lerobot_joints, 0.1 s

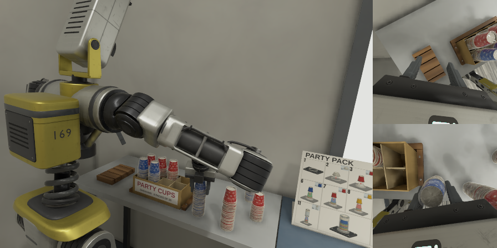R joints 34 69 -58 126 -127 69 37, 372 -255 107, 29 10 -95, 32 -95 -1, 48. L joints 78 71 -88 125 -107 62 22, 417 227 198, 34 -23 -91, -57 -82 0, 63. Torso joints 467. Base. Camera -374 -617 555, 84 50 -22, 52 -85 7
{"right_j1.pos": 34.2, "right_j2.pos": 69.1, "right_j3.pos": -57.6, "right_j4.pos": 126.4, "right_j5.pos": -127.1, "right_j6.pos": 69.2, "right_j7.pos": 37.0, "right_grip.pos": 44, "left_j1.pos": 78.1, "left_j2.pos": 71.0, "left_j3.pos": -88.0, "left_j4.pos": 125.0, "left_j5.pos": -107.3, "left_j6.pos": 62.0, "left_j7.pos": 22.1, "left_grip.pos": 57, "t1.pos": 467.4, "forward.pos": 0.0, "left.pos": 0.0, "turn_left.pos": 0.0}

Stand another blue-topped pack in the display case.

{"right_j1.pos": 34.5, "right_j2.pos": 69.3, "right_j3.pos": -57.4, "right_j4.pos": 126.7, "right_j5.pos": -126.6, "right_j6.pos": 69.6, "right_j7.pos": 37.0, "right_grip.pos": 40, "left_j1.pos": 78.1, "left_j2.pos": 71.0, "left_j3.pos": -88.0, "left_j4.pos": 125.0, "left_j5.pos": -107.3, "left_j6.pos": 62.0, "left_j7.pos": 22.1, "left_grip.pos": 57, "t1.pos": 467.5, "forward.pos": -0.2, "left.pos": 0.0, "turn_left.pos": 0.0}
